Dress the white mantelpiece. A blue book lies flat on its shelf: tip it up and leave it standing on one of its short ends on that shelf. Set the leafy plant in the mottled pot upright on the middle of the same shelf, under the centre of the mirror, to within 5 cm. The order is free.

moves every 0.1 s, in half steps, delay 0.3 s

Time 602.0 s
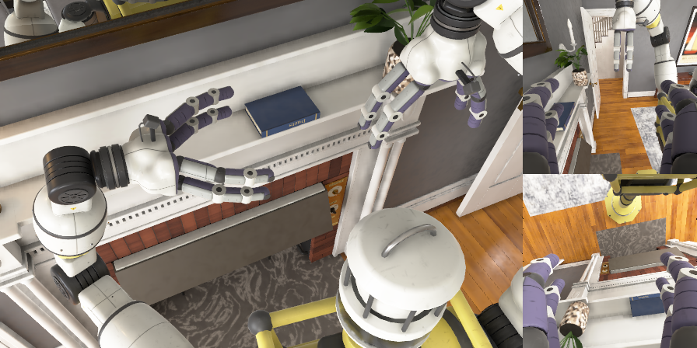C552 R583678423500600500403500476202t529383735i529616735m471616735r471384735e672652372 L485674407593514535535505406201t529617735i529383734m471383734r471617734e374775381

hold
R509508508503488502500e523514520 L506506513494498503500
R523518523510472506500e558532543 L516518535487492506500
R542526539518456508500e582544542 L530526559477486512500
R549530543522444510500e596550534 L537534575468480516500
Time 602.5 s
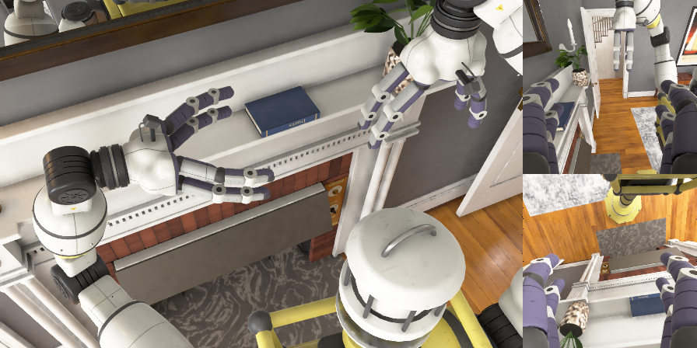C552 R583678423500600500403500475202t529383735i529616735m471616735r471384735e672652372 L485674407593514535535505406201t529617735i529383734m471383734r471617734e374775381

R545530538525438508500 L538536578461472519500
R541530536529438506500e596566542 L538536581459466522500
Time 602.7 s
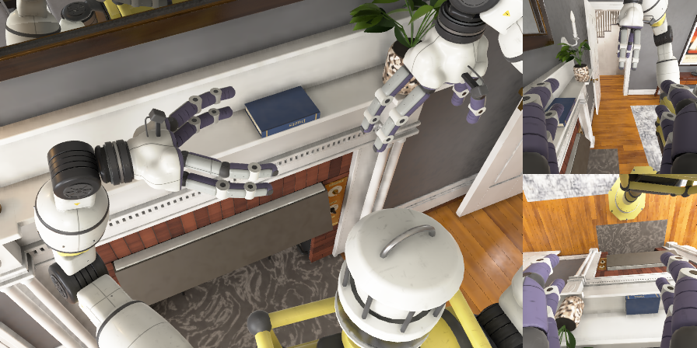C552 R586681427498600506407500463202t529383735i529616735m471616735r471384735e678655377 L487677412591519537538500408201t529617735i529383734m471383734r471617734e374773381

R540530535533438503500e590576548 L539538583458460524500
R541528536532440500500 L541538587458456524500
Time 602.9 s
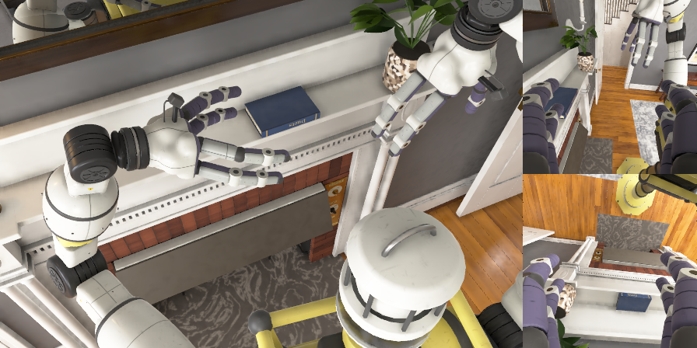C552 R591684431492599513418501443202t529383735i529616735m471616735r471384735e688660380 L492681420586530540545490411201t529617735i529383734m471383734r471617734e374767382

R539526532534442497500 L544538584459450522500
R534524529535442495500 L542536583462446524500
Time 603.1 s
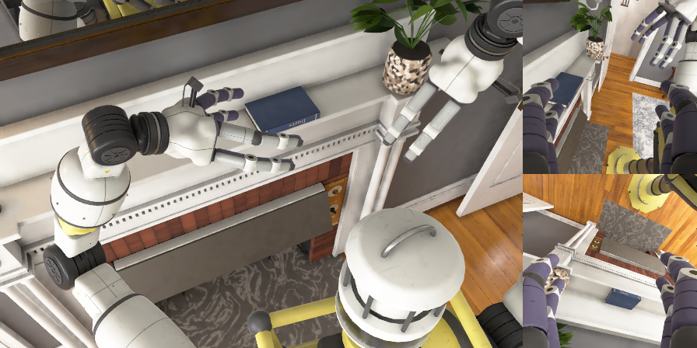C552 R594687436487597523434509425202t529383735i529617735m471616735r471384735e698667384 L495686429578544544557480420201t529617735i529383734m471383734r471617734e376756383

R535526528537444492500 L542538583467444525500
R536526530538446490500e571570502 L544538586470442524500
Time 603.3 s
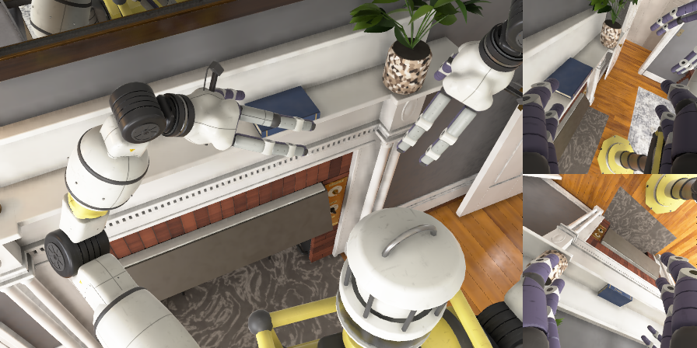C552 R599690440482593531454520414202t529383735i529617735m471616735r471384735e707675388 L500691439566559547570473434201t529617735i529383734m471383734r471617735e381744385

R533526531540448487500e565580515 L544540586475440522500
R532526528541450485500e560588524 L548540584481440524500e604392505
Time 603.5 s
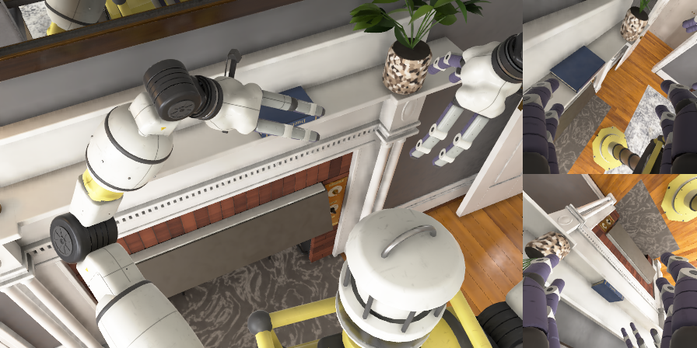C552 R602692443476589539475534409202t529383735i529617735m471616735r471384735e715682390 L503695448551571548584472453201t529617735i529383735m471383734r471617735e389732388

R532528528542450483500 L544544586486442524500e599378482
R535528528544452480500 L538544585490446522500e602382472
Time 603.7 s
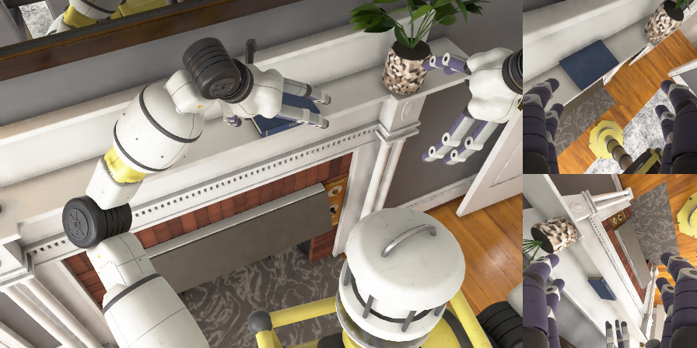C552 R606695447472583547495548412202t529383735i529617735m471616735r471384735e723690391 L507700457535581547593475475201t529617735i529383735m471383735r471617735e400721391

R535526528545456478500 L526546582495452520500e602402472
R531526530546458476500 L512550582499458518500e598424476
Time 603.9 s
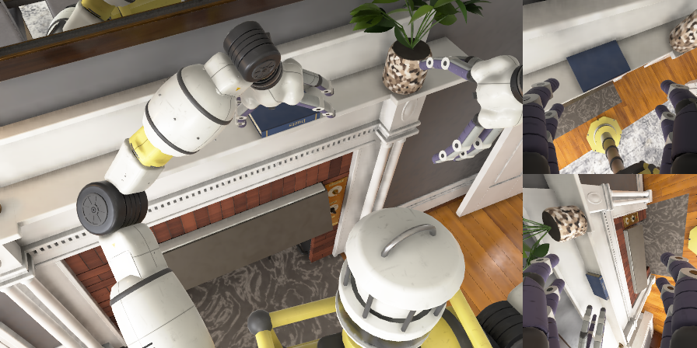C552 R608697451467577555515561423202t529383735i529617735m471617735r471384735e729699393 L511705466517588545598482498201t529617735i529383735m471383735r471617735e411710393

R530526532546460474500 L501550577502468513500e576448482
R533526531549464473500 L493550570505480508500e541484497
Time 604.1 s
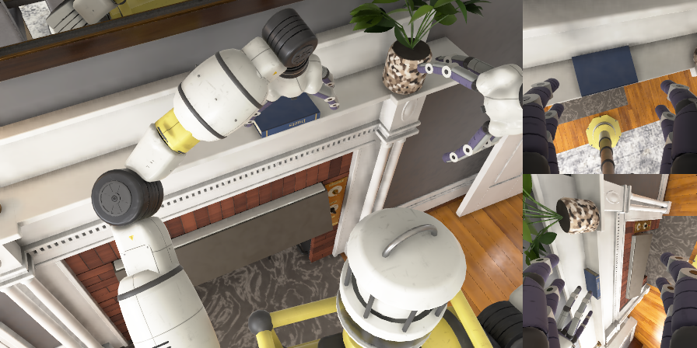C552 R612700454463570561534572439202t529383735i529617735m471617735r471383735e736709393 L515711475500591541598491518201t529617735i529383735m471383735r471617735e424697390

R531528530551466472500 L484544558
R531530530552468470500 L484536544507498500500
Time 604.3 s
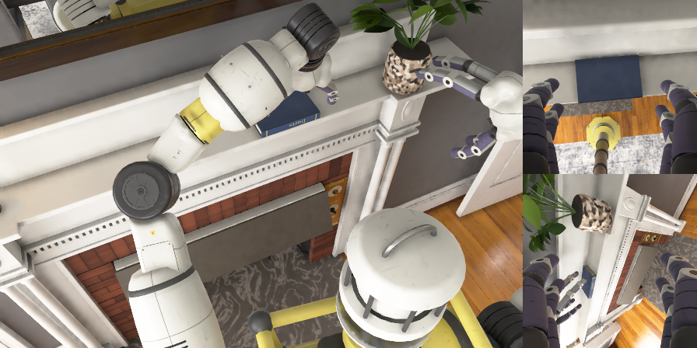C552 R616702457459562567550576460202t529383735i529617735m471617735r471383735e742718391 L515716483488592538594499533201t529617735i529383735m471383735r471617735e436689388

R534530534552470468500 L489522526
R536530533552474468500
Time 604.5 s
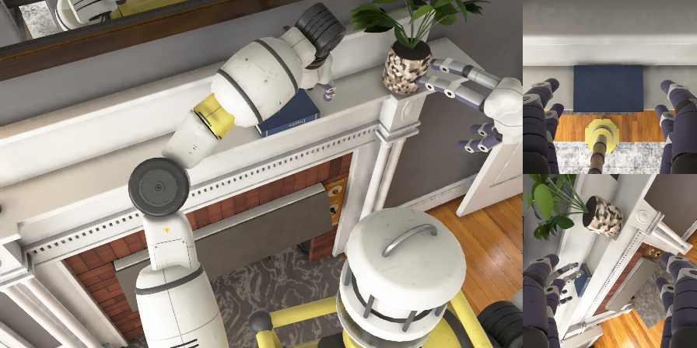C552 R618704460457556571560576476202t529383735i529617735m471617735r471383735e748727388 L515720489483592537592501538201t529617735i529383735m471383735r471617735e444686388

R538532534553478469500
R538534538555480465500
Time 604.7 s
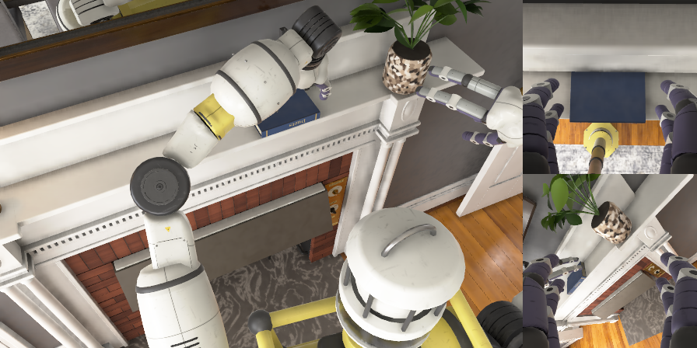C552 R622708465453545576573568505202t529383735i529617735m471617735r471383735e753738385 L512725495483591538592501540201t529617735i529383735m471383735r471617735e444688390

R538536546556484464500
R536538554556486464500
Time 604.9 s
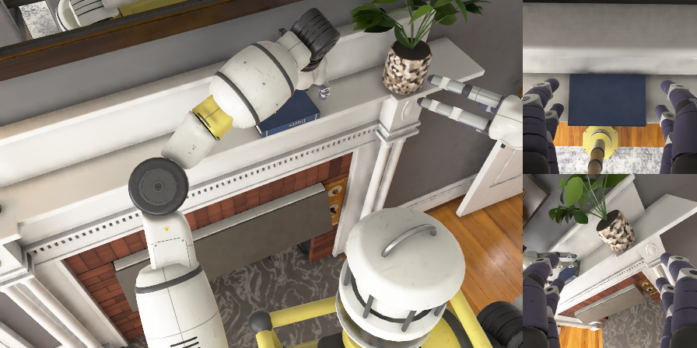C552 R626710468451536580580555525202t529383735i529617735m471617735r471383735e757749380 L512726495483591539592500540201t529617735i529383735m471383735r471617735e443689390

R526538562547490472500
R516536572536496479500
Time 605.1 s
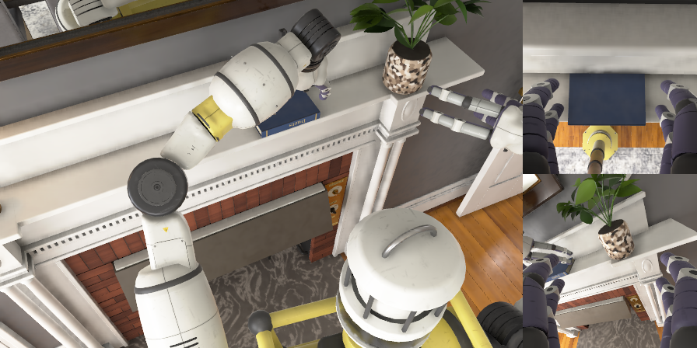C552 R630713473449525582584535541202t529383735i529617735m471617735r471383735e761759373 L512725495483590540592500539201t529617735i529383735m471383735r471617735e442689390

R501528570520498489500
R489518558 L499502502
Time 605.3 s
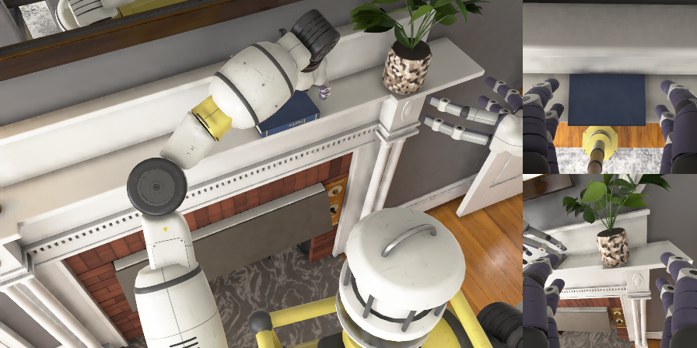C552 R633717479448516584585513550202t529383735i529617735m471617735r471383735e763769366 L512725495483590540592500539201t529617735i529383735m471383735r471617735e442689390

R489508535
hold
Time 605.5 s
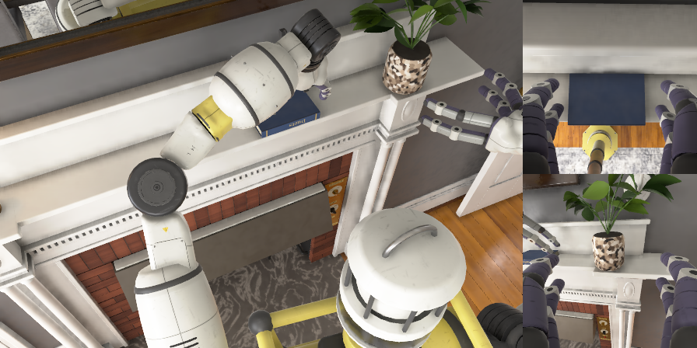C552 R635720487447510585585501553202t529383735i529617735m471617735r471383735e764773363 L512725495483590540592500539201t529617735i529383735m471383735r471617735e442689390

R498502503
hold
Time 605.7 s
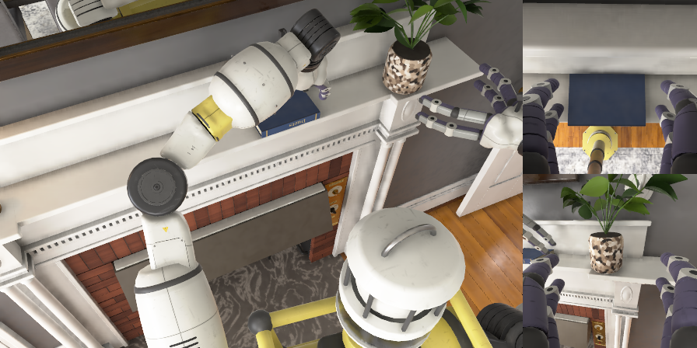C552 R633721492447509584584499553202t529383735i529617735m471617735r471383735e764772364 L512725495483590539592500539201t529617735i529383735m471383735r471617735e442689390

R499500502500502500500
hold
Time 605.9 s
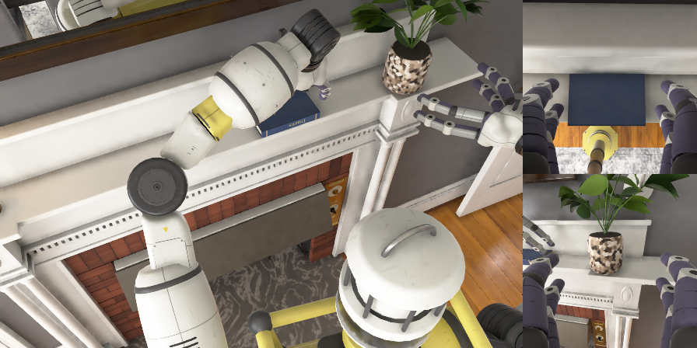C552 R633721493447509585585500553202t529383735i529617735m471617735r471383735e764771365 L512725495483590539592500539201t529617735i529383735m471383735r471617735e442689390

L499502497
L501516491
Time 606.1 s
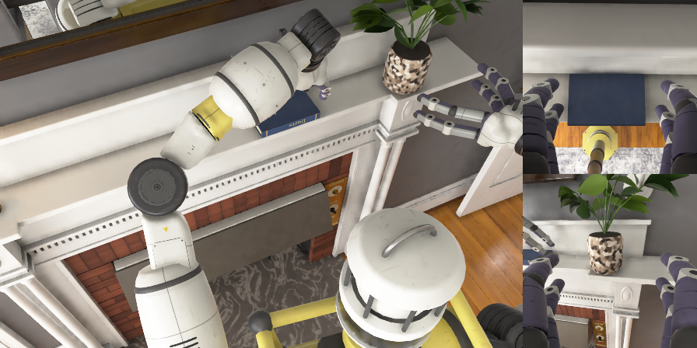C552 R633721493448509585585500553202t529383735i529617735m471617735r471383735e764771365 L512725495483590539592500539201t529617735i529383735m471383735r471617735e442689390

L502530485
L500532484
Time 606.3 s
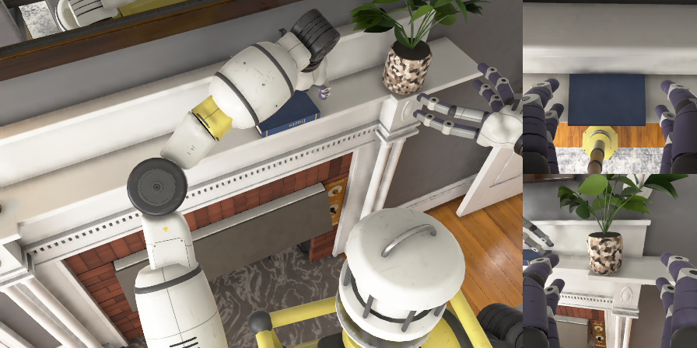C552 R633721493448509585585500552202t529383735i529617735m471617735r471383735e764771365 L512725495483590539592500539201t529617735i529383735m471383735r471617735e442689390

L499526486
L498514492497498501500
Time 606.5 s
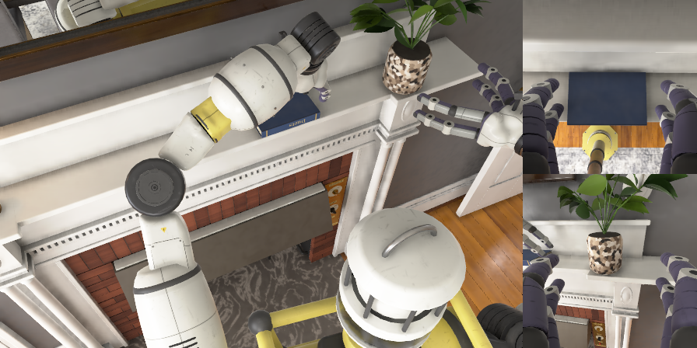C552 R633721493448509585585500552202t529383735i529617735m471617735r471383735e764771365 L512728494483590540592500539201t529617735i529383735m471383735r471617735e441689390

L499506497
hold
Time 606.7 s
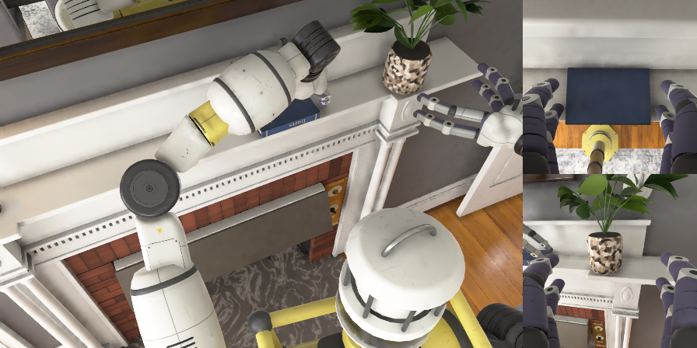C552 R633721493448509585585500552202t529383735i529617735m471617735r471383735e764771365 L512731492483590540592500539201t529617735i529383735m471383735r471617735e438690390

hold
Lm500500498r500501498
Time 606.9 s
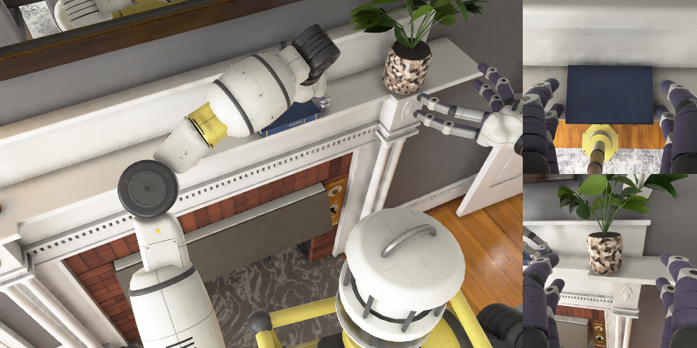C552 R633721493448509585585500552202t529383735i529617735m471617735r471383735e764771365 L512732492482590540592500540201t529617735i529383735m471383735r471617735e437690390

Lm500514504r500487504
Lm500516505r500484505
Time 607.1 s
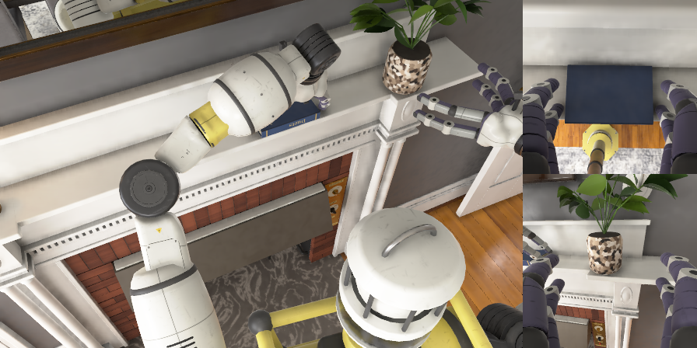C552 R633721493448509585585500552202t529383735i529617735m471617735r471383735e764771365 L512732492482590539592500540201t529617735i529383735m471383735r471617735e438690390

Lm500516505r500484505
Lm500516504r500484504
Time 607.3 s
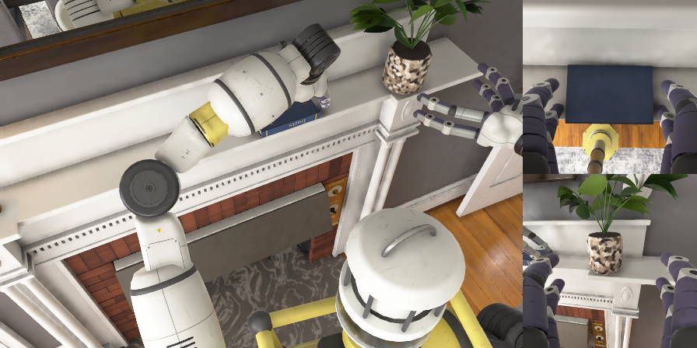C552 R633721493448509585585500552202t529383735i529617735m471617735r471383735e764771365 L512732492482590539592501540201t529617735i529383735m471384734r471616734e438690390

Lm500516504r500484504
hold
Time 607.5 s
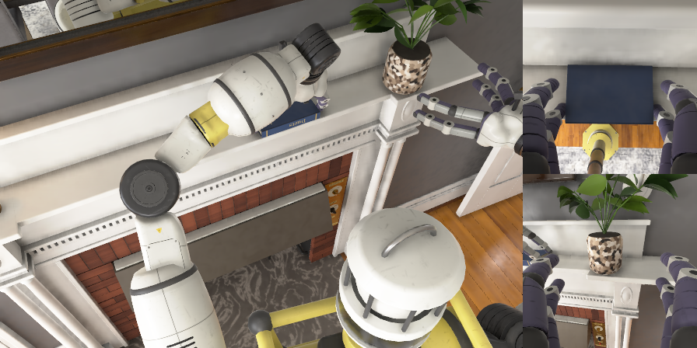C552 R633721493448509585585500552202t529383735i529617735m471617735r471383735e764771365 L512732492483590539592500540201t529617735i529383735m471394737r471607737e438691390

Lr500484504
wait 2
L506502485
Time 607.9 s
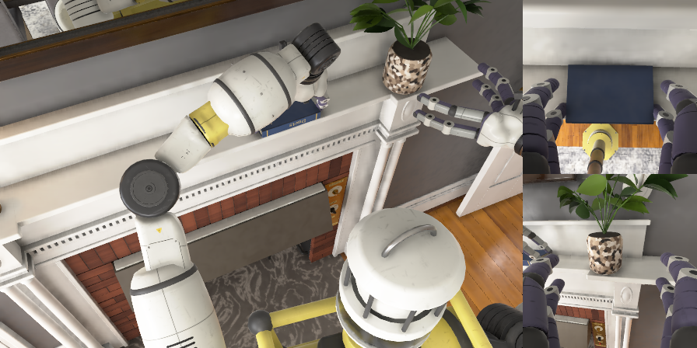C552 R633721493448509585585500552202t529383735i529617735m471617735r471383735e764771365 L512732492483590539592500540201t529617735i529383735m471395738r471606738e438691390

L514502469
L521502457
L521502457500502500500
L520502463
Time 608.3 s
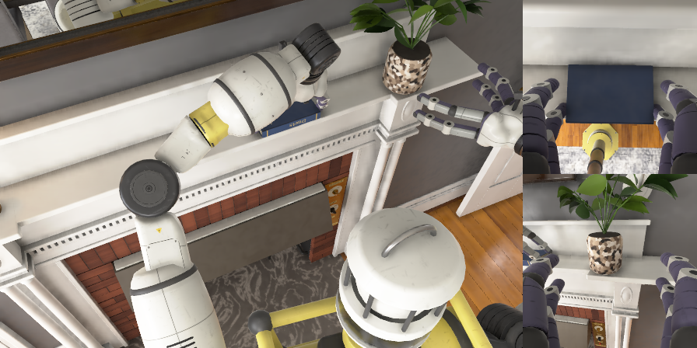C552 R633721493448509585585500552202t529383735i529617735m471617735r471383735e764771365 L513732491483590539592500540201t529617735i529383735m471395738r471606738e437690390

L516502470
L511502481
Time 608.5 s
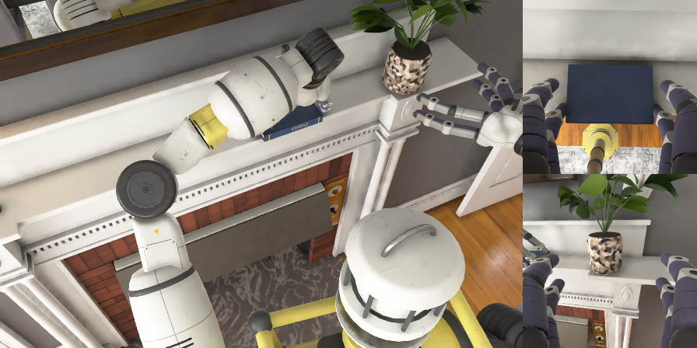C552 R633721493448509585585500552202t529383735i529617735m471617735r471383735e764771365 L514732488482590539592500540201t529617735i529383735m471395738r471606738e436689389

L504502493
hold
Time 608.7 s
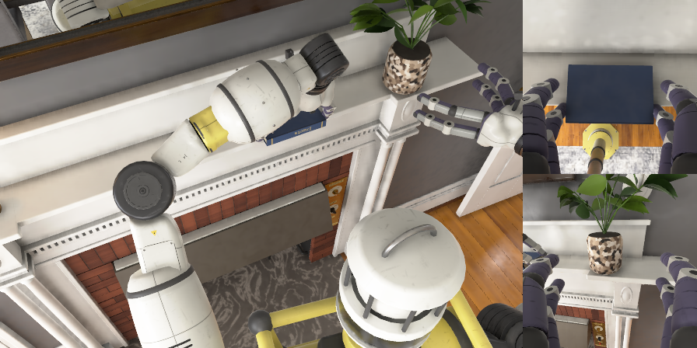C552 R633721493448509585585500552202t529383735i529617735m471617735r471383735e764771365 L516732482482590540592500539201t529617735i529383735m471395738r471606738e436688387

hold
Lm500498501r500504500
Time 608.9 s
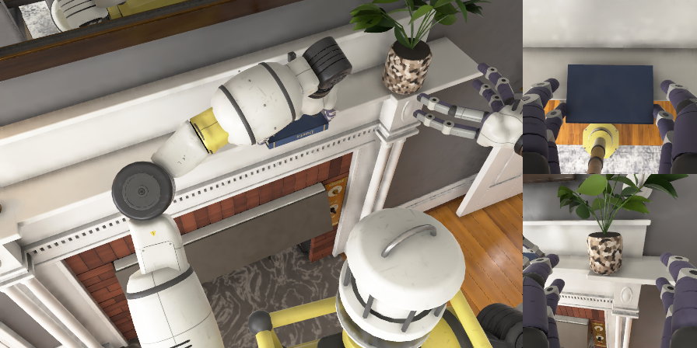C552 R633721493448509585585500552202t529383735i529617735m471617735r471383735e764771365 L517732480482590540592500539201t529617735i529383735m471395738r471606738e435688387

Lm500489497r500512496
Lm500485495r500516494
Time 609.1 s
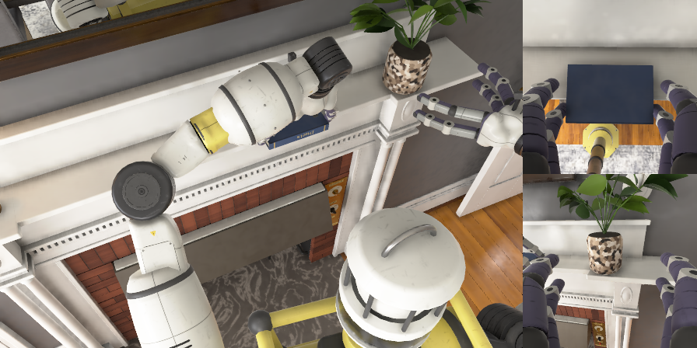C552 R633721493448509585585500552202t529383735i529617735m471617735r471383735e764771365 L517732480483590539592500539201t529617735i529383735m471395738r471606738e435688387

Lm500484494r500516494
Lm500487495r500511496
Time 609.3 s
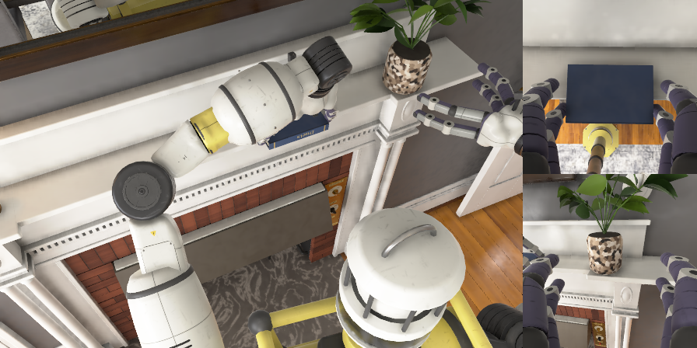C552 R633721493448509585585500552202t529383735i529617735m471617735r471383735e764771365 L517732480483590539592500539201t529617735i529383735m471394738r471607738e436688387

Lm500489495r500509496
Lm500494497
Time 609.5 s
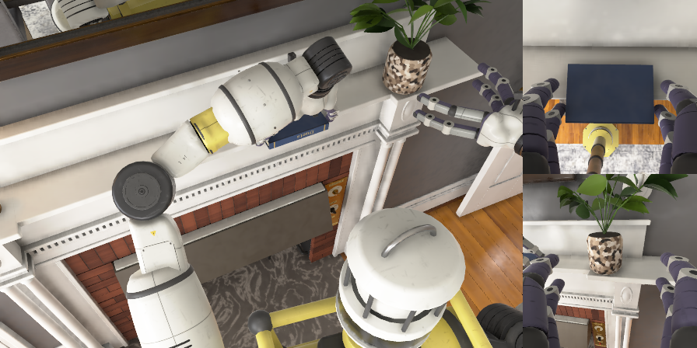C552 R633721493448509585585500552202t529383735i529617735m471617735r471383735e764771365 L517733480483590539592500539201t529617735i529383735m471388737r471613736e435688387

Lr500503498
hold
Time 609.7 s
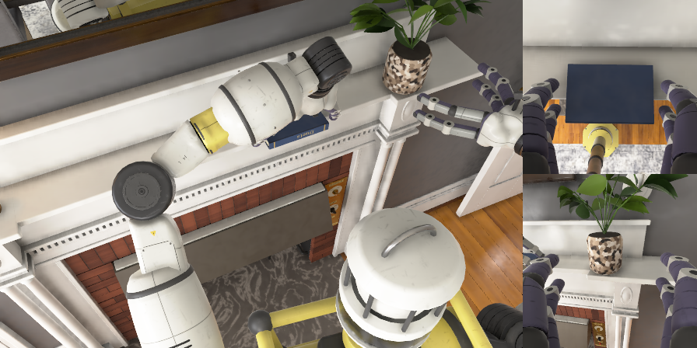C552 R633721493448509585585500552202t529383735i529617735m471617735r471383735e764771365 L517733480483590539592500539201t529617735i529383735m471376732r471625731e435688387

hold
L505498487510500503500
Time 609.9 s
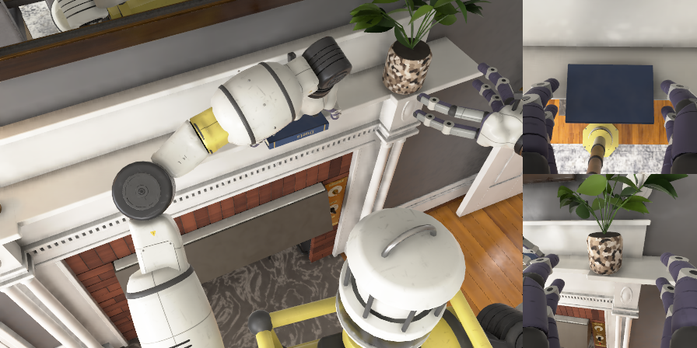C552 R633721493448509585585500552202t529383735i529617735m471617735r471383735e764771365 L517733480483590539592500539201t529617734i529383735m471371729r471629729e435688387

L514498473519500507500
L518496457528500512500
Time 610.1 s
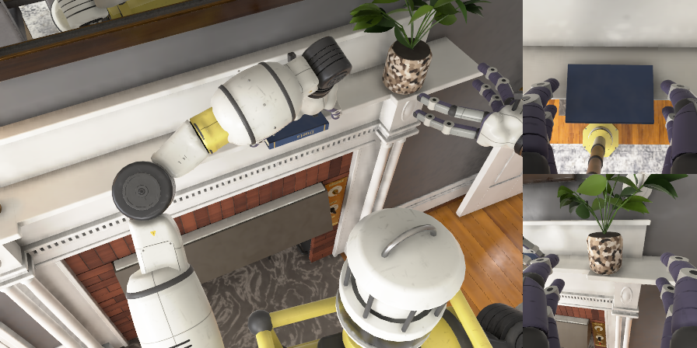C552 R633721493448509585585500552202t529383735i529617735m471617735r471383735e764771365 L517732480483590539592500539201t529617734i529383735m471370729r471630729e435688387

L521494452531500514500e499456458
L524496451531500514500
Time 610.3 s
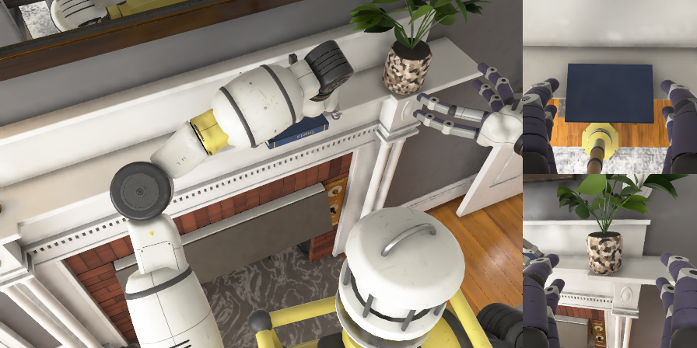C552 R633722493448509585585500552202t529383735i529617735m471617735r471383735e764771365 L518732479482588543592500540201t529617735i529383735m471370729r471630729e435687386

L522496450530500516500
L519496456527500514500
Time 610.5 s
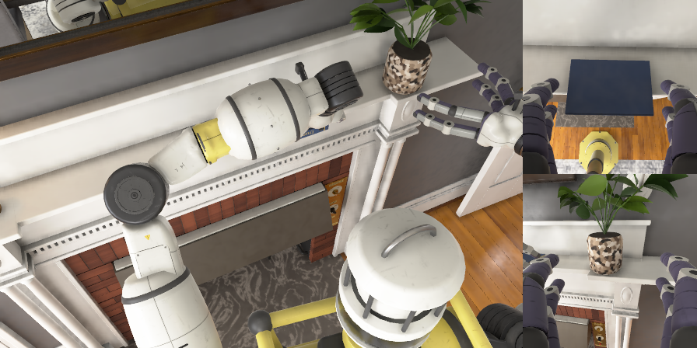C552 R633721493448508585585500552202t529383735i529617735m471617735r471383735e764771365 L520732474478582553592499540201t529617735i529383735m471370729r471630729e433684383

L518496462523500511500
L510498478512500507500
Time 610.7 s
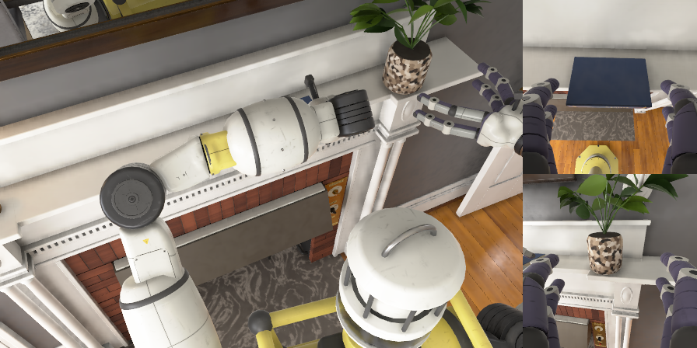C552 R633721493448508585585500552202t529383735i529617735m471617735r471383735e764771365 L522731469473573563592499540201t529617735i529383735m471370729r471630729e434679378

hold
hold
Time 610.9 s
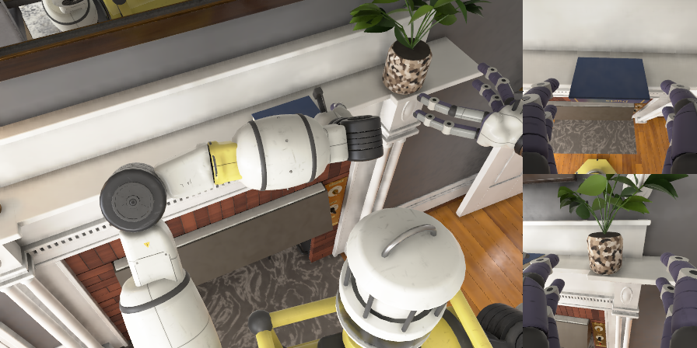C552 R633721493448508585585500552202t529383735i529617735m471617735r471383735e764771365 L524730465470564571592499540201t529617735i529383735m471370729r471630729e435675374

L499502502
L501500498499500502500t500494500i500506500m500519505r500481506
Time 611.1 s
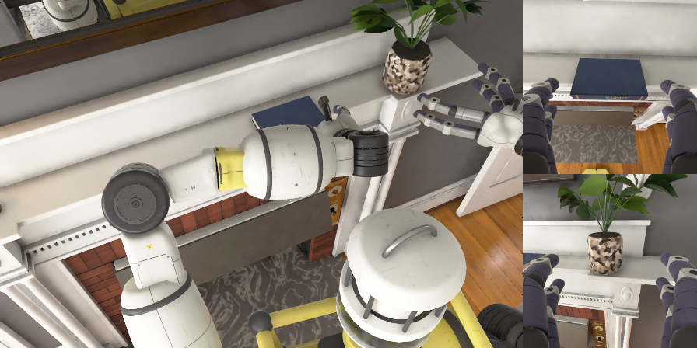C552 R633721493448508585585500552202t529383735i529617735m471617735r471383735e764771365 L525729463469560574592499540201t529617735i529383735m471370729r471630729e437673372

L502502497497504512500t500488500i500512500m500525505r500475506
L504506498497508524500i500512500r500479504
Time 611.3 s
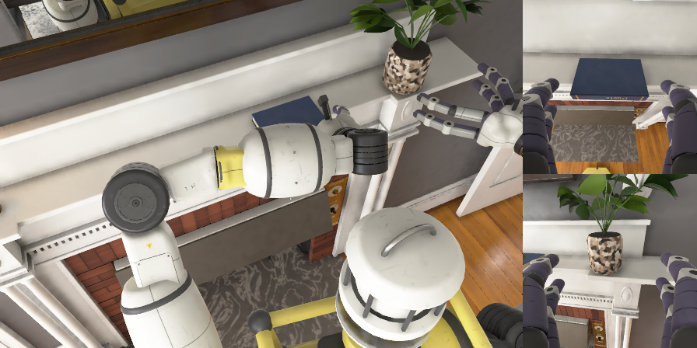C552 R633721493448509585585500552202t529383735i529617735m471617735r471383735e764771365 L525730464469561573592499540201t529617735i529383735m471370729r471630729e437673372

L505508496497510533500t500494500i500511500m500515501r500486501
L506508494496510535500t500497500i500511500m500513500r500488500
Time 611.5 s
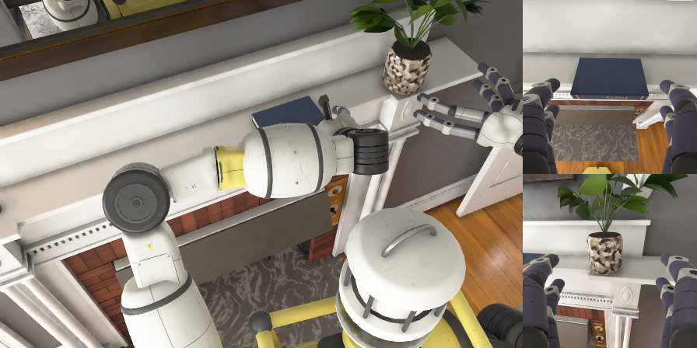C552 R633721493448509585585500552202t529383735i529617735m471617735r471383735e764771365 L525730463468561573592501540199t529613735i529388735m471381732r471619732e437673372

L504510493496510535500t500496500i500511500m500513500r500488500
L504512493499510534500t500494500i500511500m500513500r500488500
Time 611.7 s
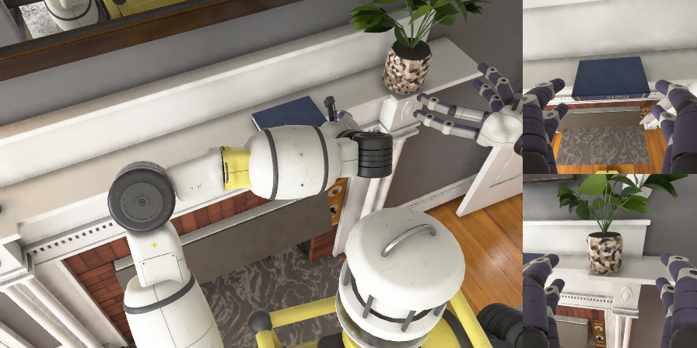C552 R633721493448509585585500552202t529383735i529617735m471617735r471383735e764771365 L525730463465558573593511536183t529605735i529396735m471395734r471605734e440672372

L504510493499510534500t500492500i500511500m500513500r500488500
L504508493496512535500t500491500i500511500m500513500r500488500
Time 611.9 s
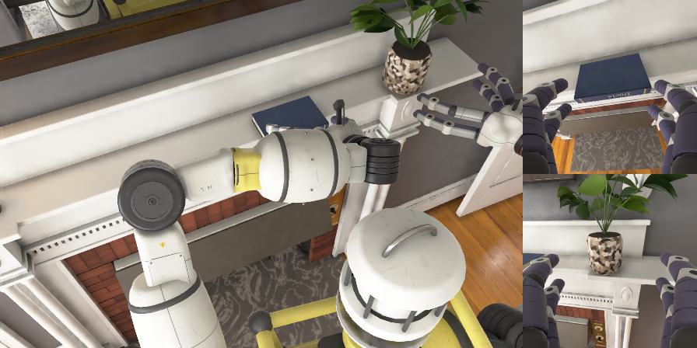C552 R633721493448509585585500552202t529383735i529617735m471617735r471383735e764771365 L525731462460554574592524532174t529603735i529403735m471404734r471597735e444671372

L506508494497512533500t500491499i500511499m500513500r500488500e535486488
L503510495497510533500t500490499i500511499m500513500r500488500
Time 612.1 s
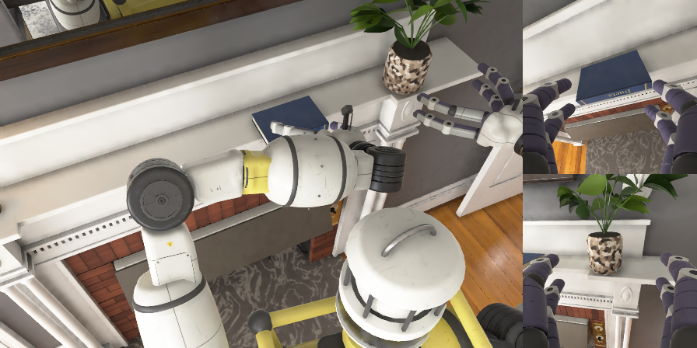C552 R633721493448509585585500552202t529383735i529617735m471617735r471383735e764771365 L525732462456549575589536528162t529599735i529410735m471412734r471590734e448670372

L504510493497510533500t500490500i500512500m500513500r500488500
L504510493496512535500t500490500i500513500m500513500r500488500
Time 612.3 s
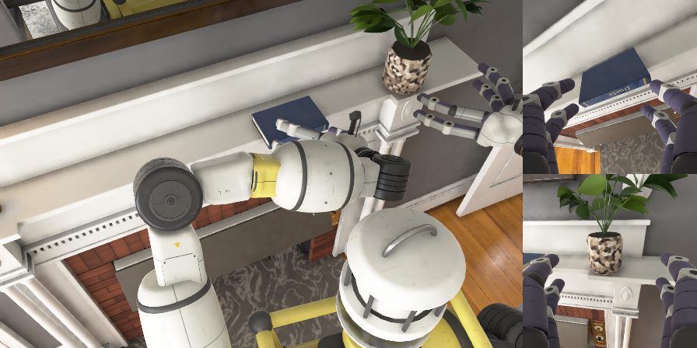C552 R633721493448509585585500552202t529383735i529617735m471617735r471383735e764771365 L526733461454544577585548523149t529592735i529417735m471420734r471582734e452669371

L501512494496512535500t500489500i500513500m500512500r500488500
L501510494497510533500t500489500i500512500m500512500r500488500
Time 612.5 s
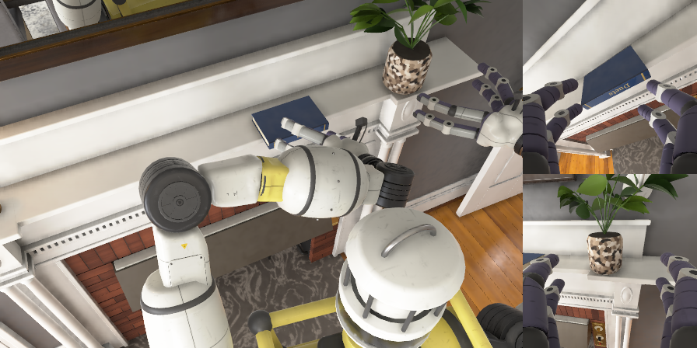C552 R633721493448509585585500552202t529383735i529617735m471617735r471383735e764771365 L526733461452539578579559520135t529586734i529424734m471428734r471575734e456667369

L503510495497510533500t500490500i500512500m500512500r500488500
L504510493497512533500t500488500i500512500m500512500r500488500
